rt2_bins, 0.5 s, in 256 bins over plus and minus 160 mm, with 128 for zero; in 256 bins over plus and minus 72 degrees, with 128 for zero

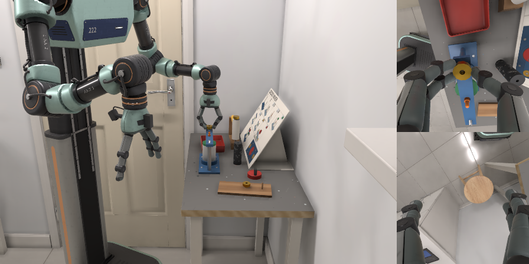R 493 -346 293, 0 0 -100, 0 100 0, 126, tips 0 -75 146, 12 74 147, -12 74 147. L 354 366 155, 0 0 -100, 96 27 0, 21, tips 0 20 145, 12 -19 147, -12 -17 146. Base. Camera 1002 -1008 672, -43 84 -34, 89 46 0

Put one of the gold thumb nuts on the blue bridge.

0 128 128 128 128 128 128 0 128 128 128 128 128 128 128 128 128 128 128 127 128 127 115 192 128 133 129 128 123 129 128 123 128 128 128 128
